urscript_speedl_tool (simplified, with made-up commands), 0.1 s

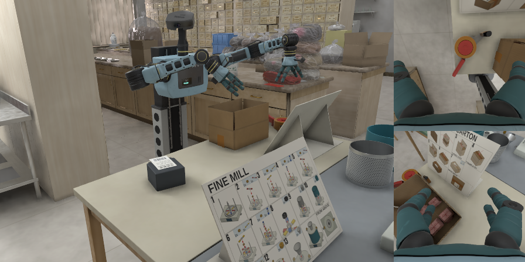R 182 286 1416, 76 65 -8, -11 0 -99, 100, tips 19 -58 131, 19 58 131, -19 58 131, -19 -58 131. L 508 317 1744, 3 100 -4, -77 0 -64, 112, tips 19 92 115, 19 -94 113, -19 -94 113, -19 94 113. Base. Camera 1396, -1 33 95, 100 3 0

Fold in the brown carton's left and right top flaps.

right: speedl(in_tool([-0.002, 0.001, -0.003, 0.00, 0.00, 0.00]), a=5)
right: rq_move(26)
right: set_thumb([0.000, 0.000, 0.000])
right: set_index([0.000, 0.000, 0.000])
right: set_middle([0.000, 0.000, 0.000])
right: set_ring([0.000, 0.000, 0.000])
left: speedl(in_tool([-0.001, 0.003, -0.003, 0.00, 0.00, 0.00]), a=5)
left: rq_move(0)
left: set_thumb([0.000, 0.000, 0.000])
left: set_index([0.000, 0.000, 0.000])
left: set_middle([0.000, 0.000, 0.000])
left: set_ring([0.000, 0.000, 0.000])
set_base([-0.125, -0.147, 0.00])
